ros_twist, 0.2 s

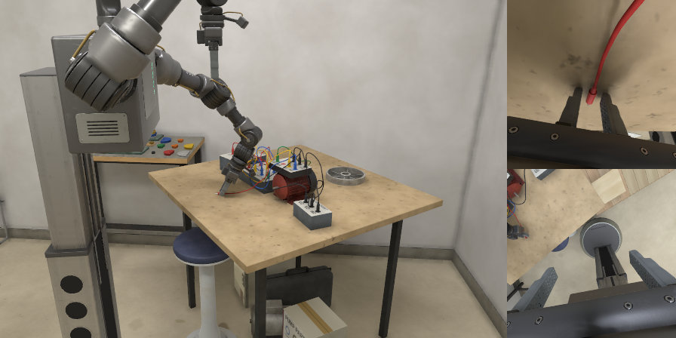R 312 54 583, 0 0 -100, 0 -100 0, 110. L 333 517 16, -47 3 -88, -7 -100 1, 29. Base. Camera 303 -1136 709, 10 94 -34, 99 -10 0

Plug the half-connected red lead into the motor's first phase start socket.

right_twist: {linear: {x: 0.000, y: 0.000, z: 0.000}, angular: {x: 0.00, y: 0.00, z: 0.00}}
right_gripper: {position: 0.110}
left_twist: {linear: {x: 0.000, y: 0.000, z: 0.000}, angular: {x: 0.00, y: 0.00, z: 0.00}}
left_gripper: {position: 0.000}
cmd_vel: {linear: {x: 0.000, y: 0.000}, angular: {z: 0.00}}
